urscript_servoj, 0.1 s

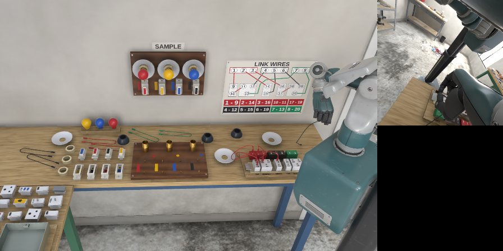R joints 101 87 -104 101 -59 115 62, 301 -407 1056, -12 -4 -99, -77 64 7, 0, tips 17 39 106, 19 52 108, 6 45 62, -11 43 56, -22 42 51. Torso joints 754. Base. Camera -174 769 1916, 59 -51 -63, -63 -77 3
servoj([1.7702, 1.5242, -1.8097, 1.7567, -1.0223, 2.0112, 1.0747])
rq_move(255)
set_thumb([0.017, 0.039, 0.106])
set_index([0.019, 0.052, 0.108])
set_middle([0.006, 0.045, 0.062])
set_ring([-0.011, 0.043, 0.056])
set_little([-0.022, 0.042, 0.051])
set_torso([0.754])
set_base([0.000, 0.000, 0.0000])

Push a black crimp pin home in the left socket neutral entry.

servoj([1.7776, 1.5103, -1.7979, 1.7503, -1.0102, 2.0273, 1.0869])
set_thumb([0.022, 0.064, 0.086])
set_index([0.025, 0.027, 0.086])
set_middle([0.006, 0.045, 0.063])
set_base([0.000, 0.000, -0.0002])
